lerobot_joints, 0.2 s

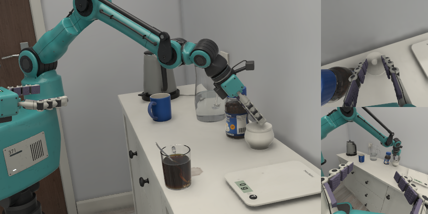R joints 30 29 151 82 109 94, 456 -145 1065, 18 97 -13, 97 -20 -12, 116. L joints 2 57 119 -23 62 43, 833 295 899, 46 36 -81, 63 -78 1, 44. Torso joints 130. Camera 1246 -821 1307, -54 79 -29, 84 54 -9
{"right_j1.pos": 29.8, "right_j2.pos": 29.3, "right_j3.pos": 150.8, "right_j4.pos": 82.0, "right_j5.pos": 108.9, "right_j6.pos": 94.3, "right_grip.pos": 100, "left_j1.pos": 2.2, "left_j2.pos": 57.3, "left_j3.pos": 119.0, "left_j4.pos": -22.6, "left_j5.pos": 61.6, "left_j6.pos": 42.6, "left_grip.pos": 38, "t1.pos": 130.5}

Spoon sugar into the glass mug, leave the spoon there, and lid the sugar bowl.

{"right_j1.pos": 29.8, "right_j2.pos": 29.3, "right_j3.pos": 150.8, "right_j4.pos": 82.0, "right_j5.pos": 108.9, "right_j6.pos": 94.3, "right_grip.pos": 100, "left_j1.pos": 1.7, "left_j2.pos": 53.9, "left_j3.pos": 118.5, "left_j4.pos": -22.7, "left_j5.pos": 61.7, "left_j6.pos": 42.6, "left_grip.pos": 55, "t1.pos": 130.5}
